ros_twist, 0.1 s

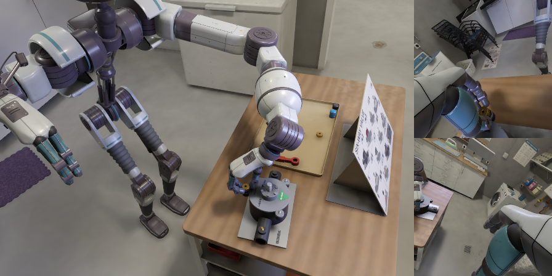R 496 -455 1293, 0 0 -100, 100 0 0, 119, tips 21 -14 152, 30 130 154, 6 130 155. L 721 -50 922, 0 -1 -100, 60 80 -1, 18, tips 22 -36 153, 34 -75 154, 9 -74 154. Base. Camera 1124 -569 1795, -52 49 -69, 76 64 -12

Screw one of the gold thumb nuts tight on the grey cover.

right_twist: {linear: {x: 0.000, y: 0.000, z: 0.000}, angular: {x: 0.00, y: 0.00, z: 0.00}}
right_gripper: {position: 0.119}
right_thumb: {thumb_x: 0.000, thumb_y: 0.000, thumb_z: 0.000}
right_index: {index_x: 0.000, index_y: 0.000, index_z: 0.000}
right_middle: {middle_x: 0.000, middle_y: 0.000, middle_z: 0.000}
left_twist: {linear: {x: -0.004, y: -0.004, z: 0.000}, angular: {x: -0.07, y: 0.02, z: 0.47}}
left_gripper: {position: 0.019}
left_thumb: {thumb_x: 0.000, thumb_y: 0.000, thumb_z: 0.000}
left_index: {index_x: 0.000, index_y: 0.000, index_z: 0.000}
left_middle: {middle_x: -0.005, middle_y: -0.013, middle_z: 0.008}
cmd_vel: {linear: {x: 0.000, y: 0.000}, angular: {z: 0.00}}
